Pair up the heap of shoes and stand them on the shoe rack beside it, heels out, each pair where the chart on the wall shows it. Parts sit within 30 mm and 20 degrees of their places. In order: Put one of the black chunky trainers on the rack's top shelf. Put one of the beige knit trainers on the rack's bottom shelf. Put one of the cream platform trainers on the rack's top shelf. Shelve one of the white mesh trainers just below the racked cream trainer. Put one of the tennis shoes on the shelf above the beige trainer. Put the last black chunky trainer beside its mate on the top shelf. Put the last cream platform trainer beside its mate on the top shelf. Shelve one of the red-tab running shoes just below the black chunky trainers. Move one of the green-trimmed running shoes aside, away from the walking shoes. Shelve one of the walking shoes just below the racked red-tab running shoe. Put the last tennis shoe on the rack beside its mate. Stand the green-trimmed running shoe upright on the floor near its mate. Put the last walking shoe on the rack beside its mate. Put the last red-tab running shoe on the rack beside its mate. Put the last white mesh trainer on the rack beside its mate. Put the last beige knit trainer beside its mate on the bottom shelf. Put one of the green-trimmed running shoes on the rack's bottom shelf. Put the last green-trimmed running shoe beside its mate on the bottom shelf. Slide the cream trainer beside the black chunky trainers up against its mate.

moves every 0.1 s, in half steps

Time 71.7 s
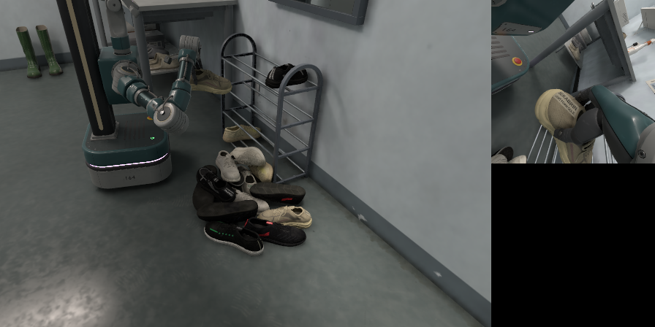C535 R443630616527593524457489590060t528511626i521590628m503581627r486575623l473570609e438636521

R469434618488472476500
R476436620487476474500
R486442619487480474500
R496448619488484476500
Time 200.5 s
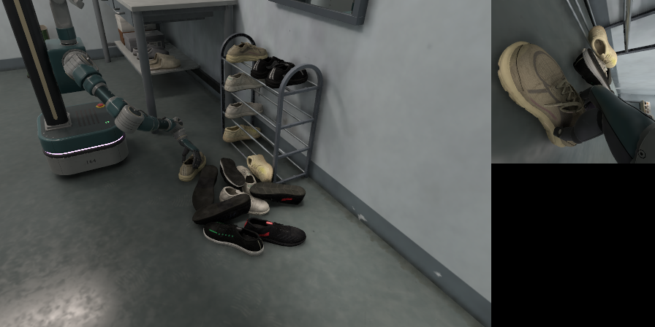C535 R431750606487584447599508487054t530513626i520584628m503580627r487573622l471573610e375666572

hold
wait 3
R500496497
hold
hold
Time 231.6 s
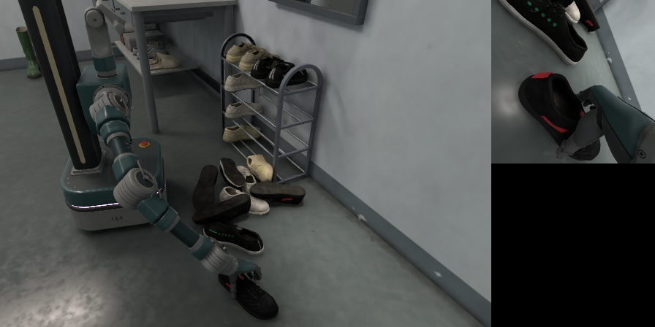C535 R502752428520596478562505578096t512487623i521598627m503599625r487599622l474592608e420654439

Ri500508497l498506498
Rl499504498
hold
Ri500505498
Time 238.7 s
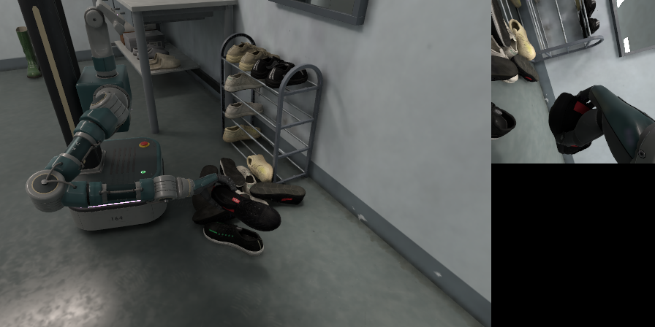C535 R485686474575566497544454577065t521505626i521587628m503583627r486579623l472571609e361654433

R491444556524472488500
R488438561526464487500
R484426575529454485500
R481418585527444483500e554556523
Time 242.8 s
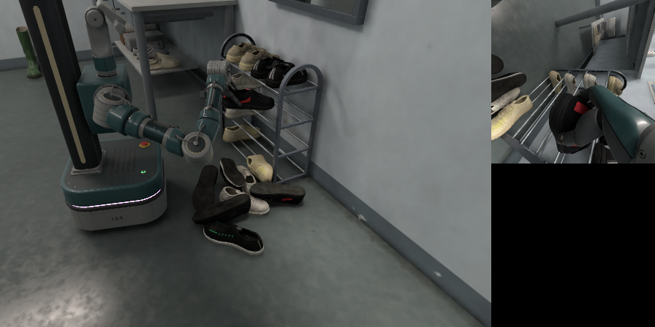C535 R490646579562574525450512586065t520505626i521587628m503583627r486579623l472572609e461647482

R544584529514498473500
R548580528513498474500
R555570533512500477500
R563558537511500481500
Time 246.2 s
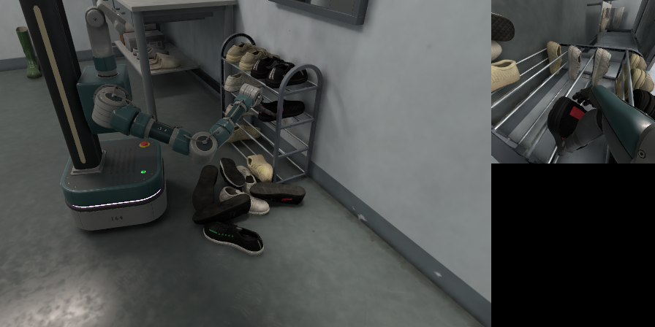C535 R524666597572561532451513586096t514490624i522603625m504603626r487604622l472602604e462657499

R425468461
R424480438
R432496416500504503500
R450520397502512512500
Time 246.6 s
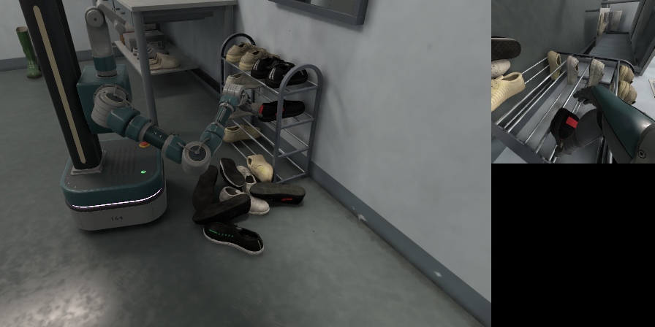C535 R511661587573561531452513587096t516488623i522606624m504606626r487606622l472604602e457659484

R469540389502520522500
R484554385504526527500e444506402
R488558386504530530500
R489562388502534532500
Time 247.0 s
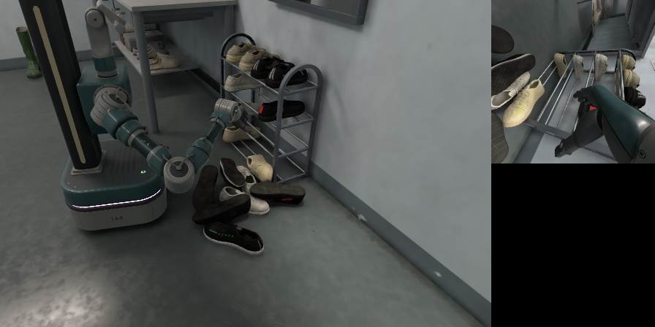C535 R504672561565573520467503595096t516488623i522606624m504606626r487606622l472604602e445661463

R490564389502536534500
R490566389503536536500
R492566391503538536500
R490568392503538536500
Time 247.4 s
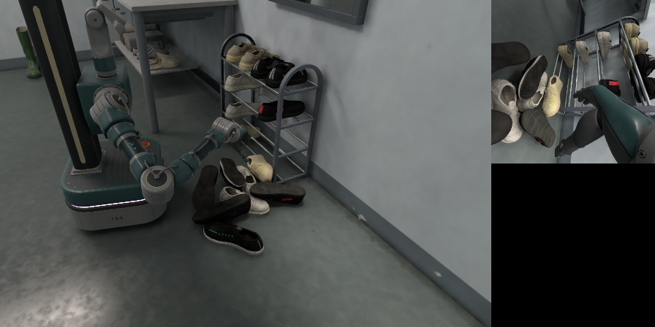C535 R501684540551585509490496599096t516488623i522606624m504606626r487606622l472604602e432659448

R488570394503538536500
R487574395503538536500
R488574396503538536500
R487576398502536534500
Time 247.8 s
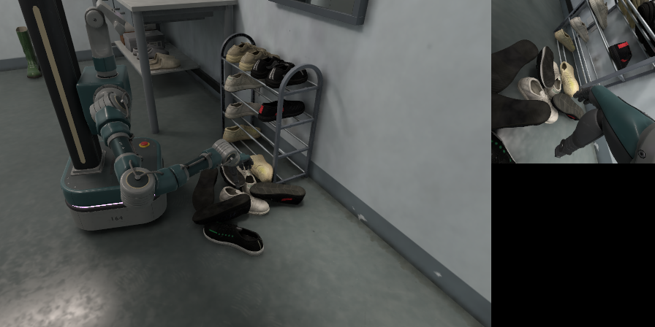C535 R497702515525597500523494597096t516488623i522606624m504606626r487606622l472604602e421653439

R488580399504534533500
R489584404503532529500
R491586412502526524500
R493582431500516516500
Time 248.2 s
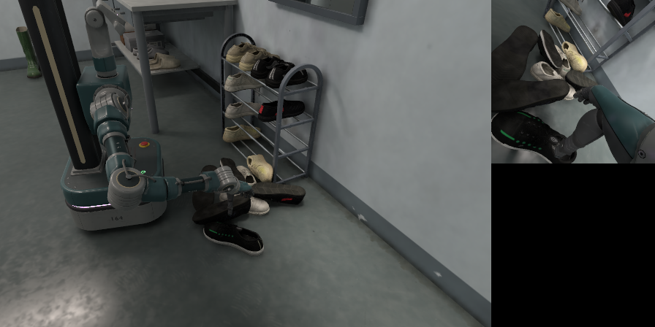C535 R494719494504600500545498589096t516488623i522606624m504606626r487606622l472604602e415651435

R496574454499508508500
R500546477e502512506
R499518493e503502503
hold
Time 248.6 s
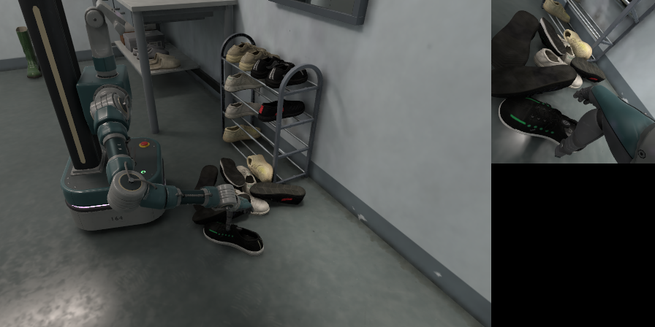C535 R494730488500600500549500587096t516488623i522606624m504606626r487606622l472604602e415654436

hold
R503530500502498499500
R504562499502496499500
R503574500
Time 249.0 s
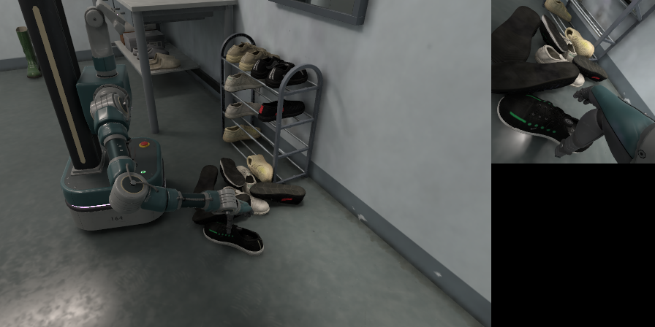C535 R495736488500600500547499588096t516488623i522606624m504606626r487606622l472604602e415659438

R503562500500498500500
R501552502
R501548502
R501546502
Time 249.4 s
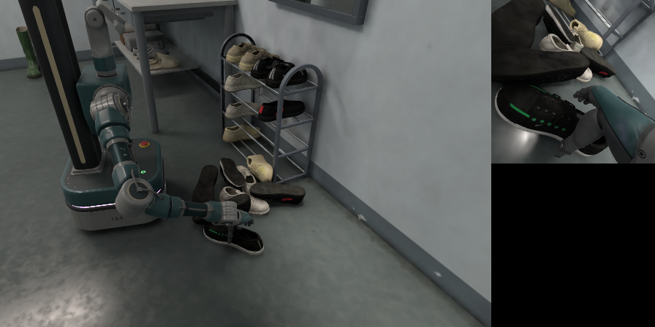C535 R495749488500600501547499589096t516488623i522606624m504606626r487606622l472604602e417667443

R498542501
R498526501
hold
hold
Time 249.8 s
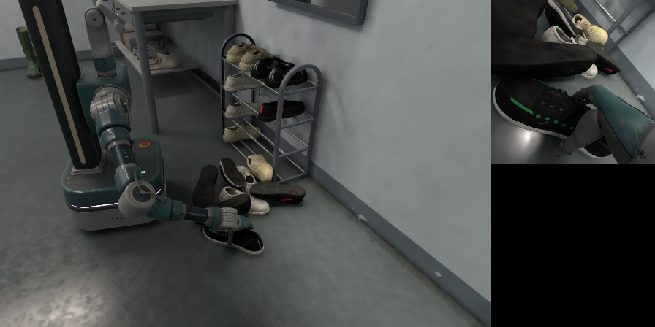C535 R495755488500600501547499588096t516488623i522606624m504606626r487606622l472604602e417671446

hold
hold
hold
R502498499
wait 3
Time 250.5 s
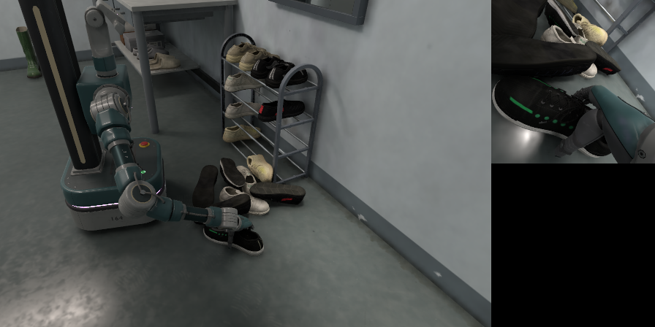C535 R496755487500600500547499588096t516488623i522606624m504606626r487606622l472604602e417671446

Rt503518502i500493502m500486501r500491501l500489505
Rt504529503i500481504m500481501r500481503l497487506
Rt504530501i500481503m500481500r499481502l496483506
Rt503528498i500481502m500484500r500481500l499485504
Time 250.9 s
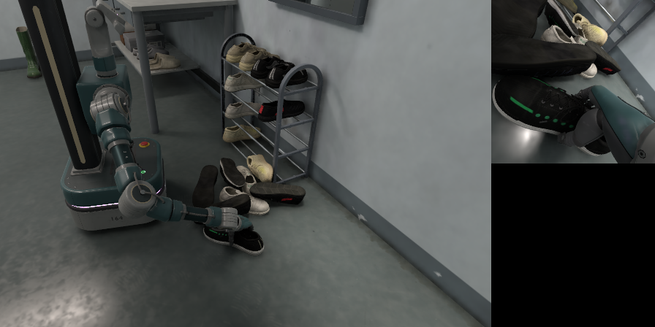C535 R496755487500600500547499588070t518506626i522592627m504591627r487590624l469590609e417670446

Rt505539494i500481501m500483499r500481499l501488502
Rt505543492i500481500m500482497r500482498l503489501
Ri500481500m500482497r500482498l504487501
Ri501481499m500482496r501482497l504485500
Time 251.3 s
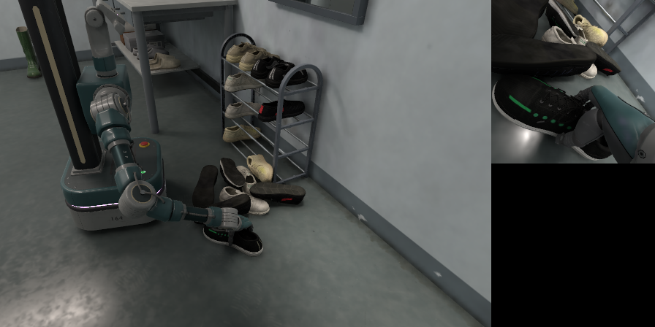C535 R496754487501600501545499589067t521503626i522587628m503584627r486581624l470578611e417671446

R498500501500502500500i501481499m500482496r501482497l505485500
Ri500481499m500482496r501482497l505486499
hold
hold
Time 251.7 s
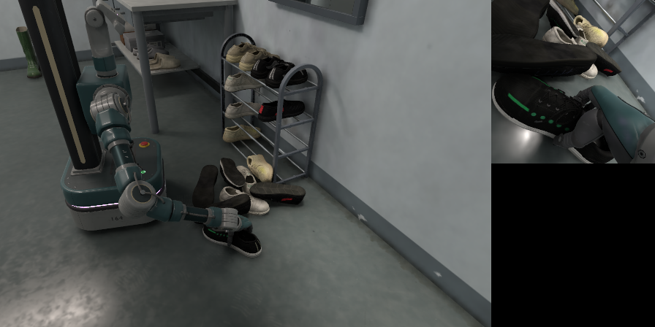C535 R495755487501600501545499589067t524500625i522583628m503580626r486576624l470573611e417671446

R485486494
R469472484
R461460477
R460454476
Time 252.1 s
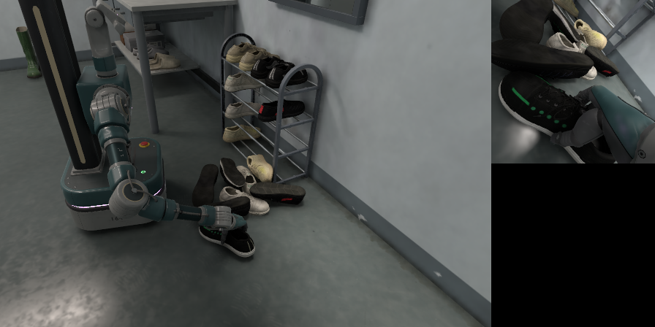C535 R489749484501600500546499589064t531501625i522583628m502578626r486573623l471569611e413665440

R457448476
R457444476
R456440474
R457440473
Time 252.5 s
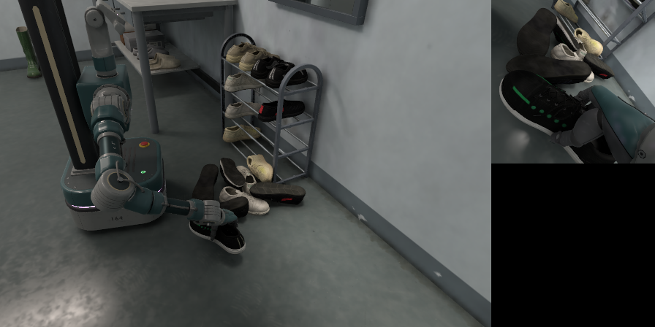C535 R480738479501600500546499589064t531501625i521583628m502578626r486573623l471568611e407650432

R473460483
R491484495
hold
hold
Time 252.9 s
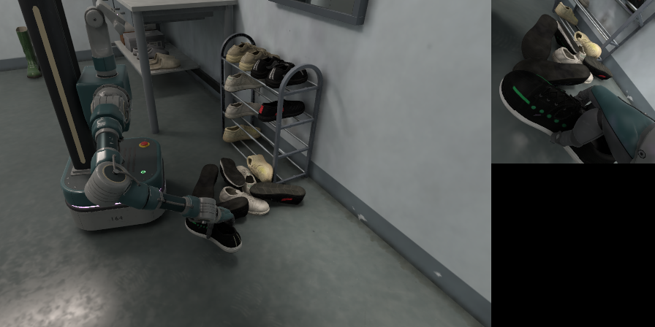C535 R478735478501600501546499589064t531501625i521583628m502578626r486573623l471568611e406642430

hold
hold
hold
hold
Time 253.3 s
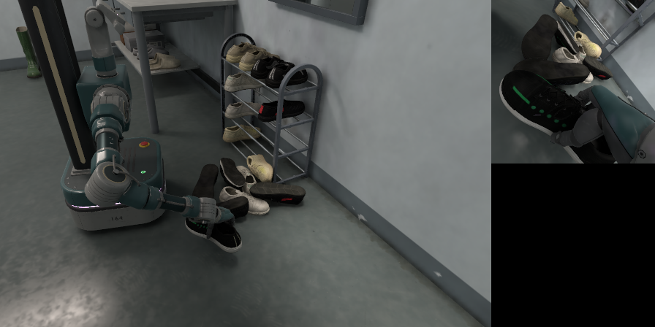C535 R478735478500600501546499589064t531501625i521583628m502578626r486573623l471568611e406643430

R521476488498510510500
R547456475494522521500
R570442466489532527500
R579444467485540530500
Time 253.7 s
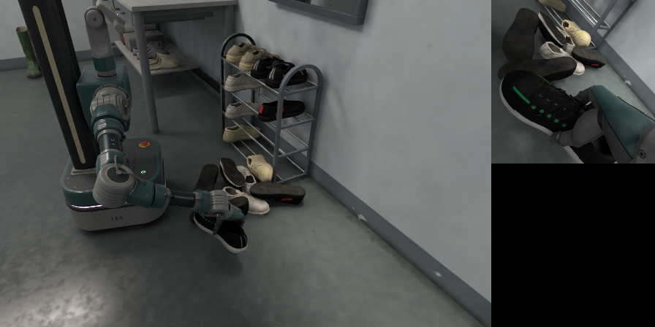C535 R487726472485599497560511579064t532501625i521583628m502578626r486573623l471568611e409645431

R584450470481546528500
R584460476479550525500
R579474483475554517500
R571486489475554510500r502490497
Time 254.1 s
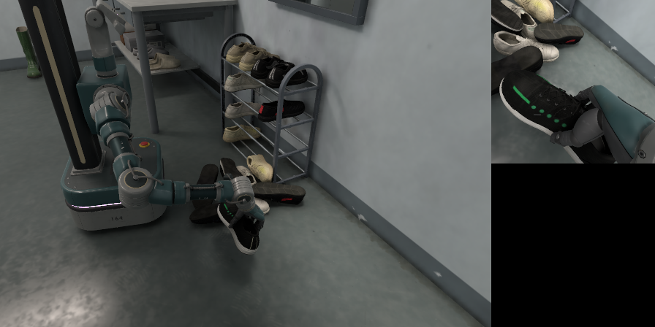C535 R503719467467594492581532549064t532501625i521583628m502578626r486573623l471568611e421653439

R562500494476554502500
R553510496477554493500
R541522500477554485500
R531530503481554477500
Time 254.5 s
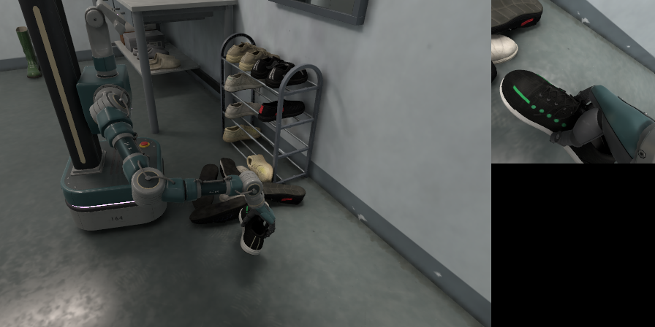C535 R514722466469595491594532508064t532501625i521583628m502578626r486573623l471568611e428657445

R516540507485550471500e490516500
R503546507488548466500
R489550509491544461500
R478552510496540457500
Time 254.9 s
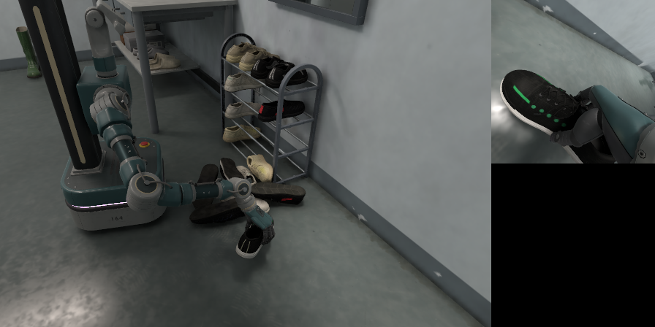C535 R515733467490599491596507474064t532501625i521583628m502578626r486573623l471568611e424662444

R478556510499528464500
R482558509501516479500
R491554505501508489500
R496548501
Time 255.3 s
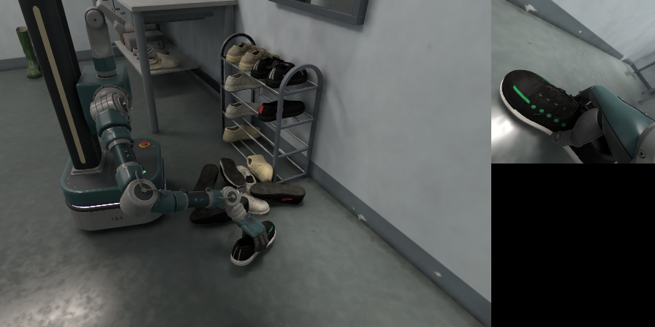C535 R512745469504600491593494463064t532501625i521583628m502578626r486573623l471568611e419669445

R497542500500500500500
R498534501
R498518501
R500504500
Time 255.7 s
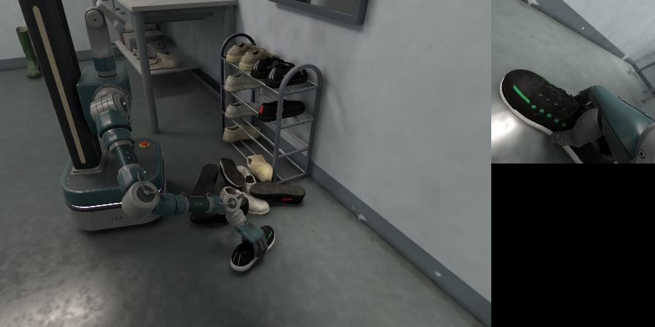C535 R512751469503600491593494463064t532501625i521583628m502578626r486573623l471568611e419673448

hold
hold
Rt489521502i500508500m500508500r500508500l502508500
Rt487486498i500511499m499517501r500519501l505507500
Rt487485498i500513498m499519501r501519500l506512499
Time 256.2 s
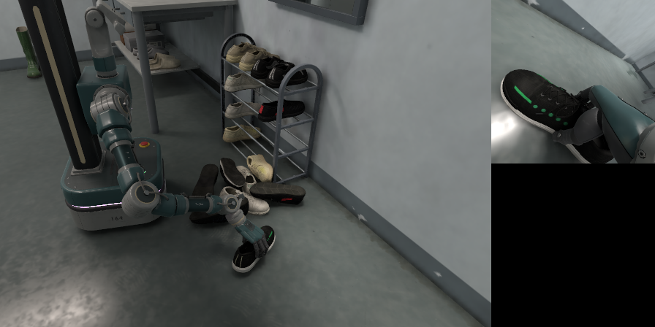C535 R512751469503600492593494463070t526504626i521591628m502587626r486583624l471576611e419673448

Rt493480495i500509498m499517498r501519498l507510498
Rt496491497i500501499m501504498r500509498l502510498
Rt496498500i500498500m502497499r500501499l498508499
Rt495501501i500498500m502494500r500496500l496506499
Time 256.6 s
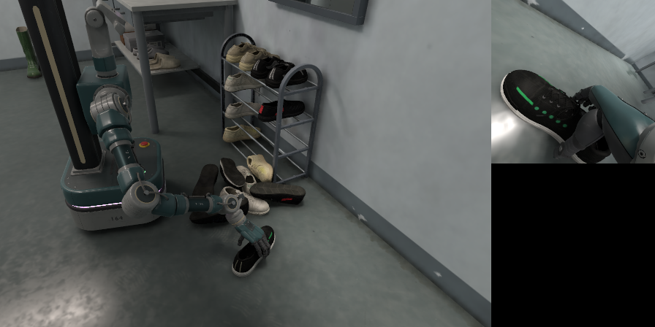C535 R512751469503600491593494463096t517485622i521596626m502599625r487598622l476588609e419672448

Ri500498499m502496500r501497500l496506499
Rl498505498
hold
Rt499499500i500501500
hold
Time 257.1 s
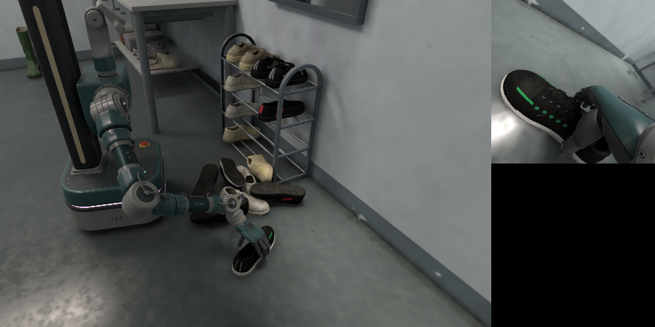C535 R512751469503600491593494463092t514487623i521594625m504595625r488595622l473593608e419672448

R500494500t501503501i500508500m500509500r500509500l500507497
R498470501t502499499i500514497m500514499r500514498l499514493
R500440503t502492496i500516494m500518495r500516495l499516490
R499416506t501487493i500516491m500517491r500515492l499516489
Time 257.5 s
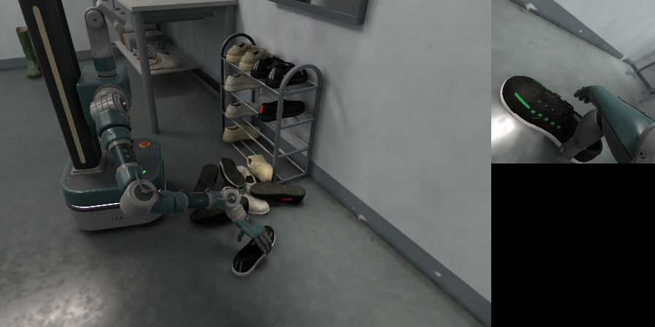C535 R512745469503600491593494463096t515485621i521608623m504609624r488609620l473605602e418670446

R500408513500502500500t502486492i500514491m500513492e504456476
R508402535500508503500t499491495m500508495r500509494
R512406560501518507500t499496497l499505495
R506428575501534514500m500501499
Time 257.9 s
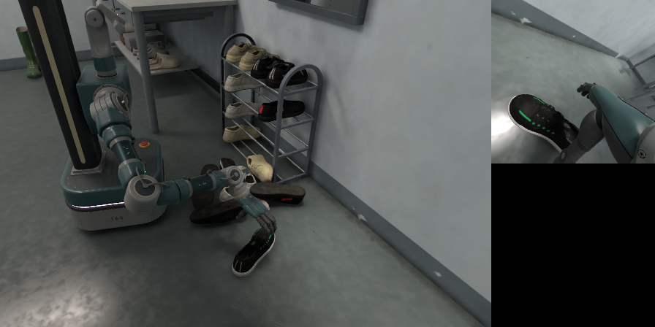C535 R513724478499600492589497455096t515472614i521622614m504622615r487622612l472616593e422664445

R498448577502548519500
R490466577502556522500
R485476577500558523500
R480484580500558523500
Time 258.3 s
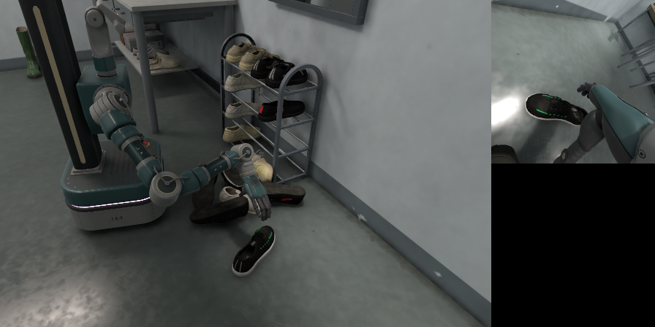C535 R511718492484599497568509427096t515472614i521622614m504622615r488623611l472616593e435672461

R475490584500556523500e561514592
R476500589501550520500e570468567
R478506584499546518500e575432548
R482516573500540516500e562436545
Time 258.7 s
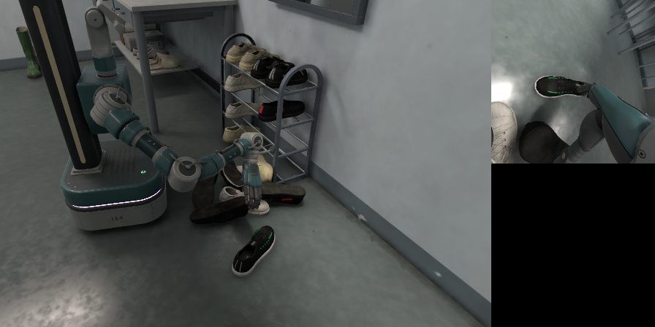C535 R505718512469595508531518407096t515472614i521622614m504622615r488623611l472616593e449668475

R483538565500528510500e542468549
R488542548499516506500e521492539
R493524523e509500521
hold
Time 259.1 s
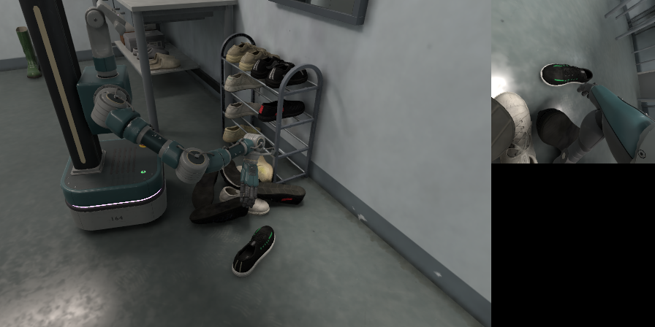C535 R503724520466594511521519404096t515472614i521622614m504622615r488623611l472616593e455664483

hold
R488524510496498498500e502500506
R475550520492496496500e501506514
R471556521492494496500e495518517
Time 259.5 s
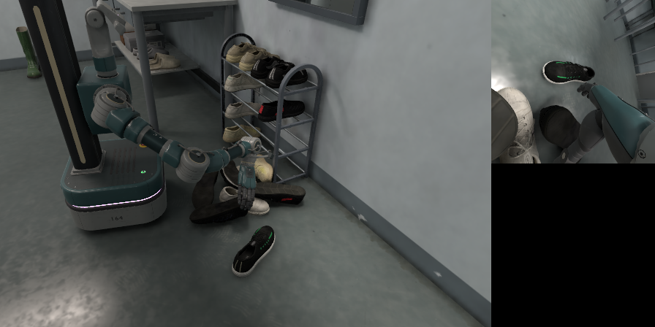C535 R500731522467594507522515404096t515472614i521622614m504622615r488623611l472616593e455664484

R476546514
R482536509497498500500
R487528506
R489524506
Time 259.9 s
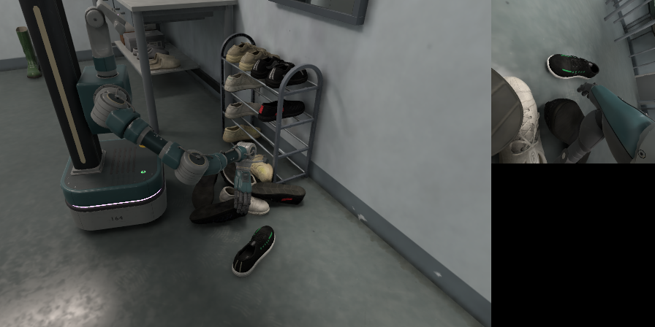C535 R496739524468594505524513404096t515472614i521622614m504622615r488623611l472616593e454668487

R491524505
R490522503
R491522502
R491522502
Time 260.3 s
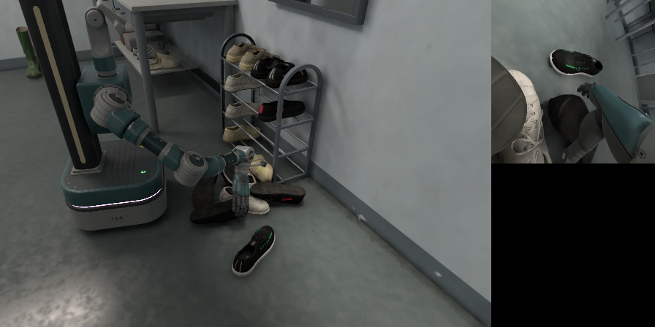C535 R495744525468594505524513404096t515472614i521622614m504622615r488623611l472616593e453670488

R491522502
R494514502
hold
hold
hold
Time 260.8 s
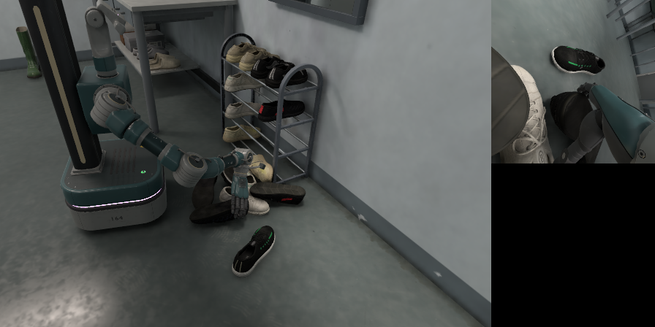C535 R494746525468594505524513404096t515472614i521622614m504622615r488623611l472616593e452672488

Rt485503501i500493505m500491506r499492506l498492506
Rt486513506i500484507m500486505r499483507l499489509
Rt488523508i501482507m499485505r498482506l497486510
Rt495524506i501482505m499485503r499482505l497484508
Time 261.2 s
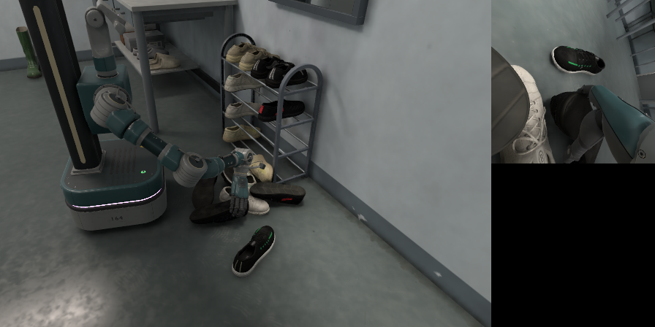C535 R494746525468594505524513404096t500489621i522605621m503607621r486605619l469601604e452672488

Rt499524505i500483504m500487504r500482503l499484507
Rt501517503i500485503m500487503r501482502l501488504
Rt502512502i499485502m500487503r501483501l502492502
Rt503513502i499483501m500486502r501482499l501495501
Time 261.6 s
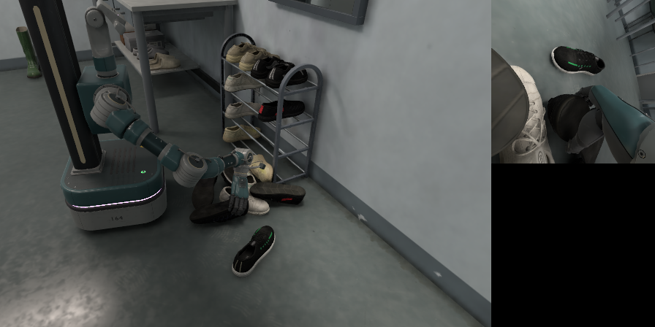C535 R494746525468595504524513404079t499497623i522590625m503593625r486591622l470586610e452672488

Rt508519502i499482499m501485500r501482499l501495500
Rt509523503i499482499m501483499r501482498l501496500
Ri499482498m501482497r501482498l501496500
Rm500482497r501483497l502495500
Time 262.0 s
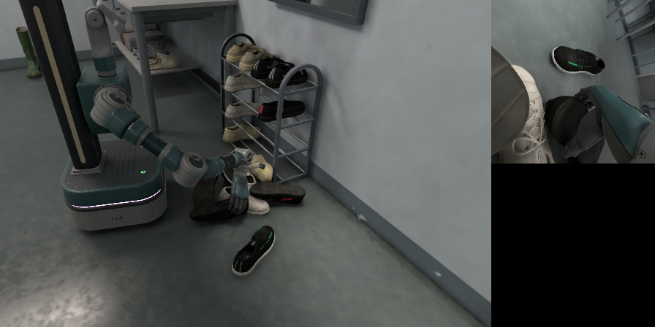C535 R494746525468595504524513404079t504490622i522583625m504584626r487582621l471580610e452672488

R500496500i498483498m500482496r501483497
R500476500
R500450500
R500430500e512468480
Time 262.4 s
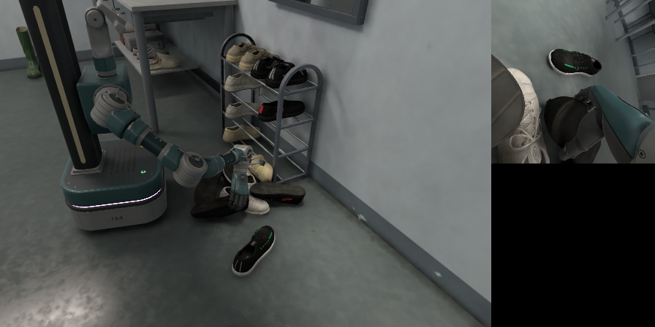C535 R494740525468595505524513404079t507487622i521581625m503581625r487578621l472577610e452670487

R500422500e519452479
R503412500500500500500e528434480
R502408499e531422480
R500434497498500501500e521442488
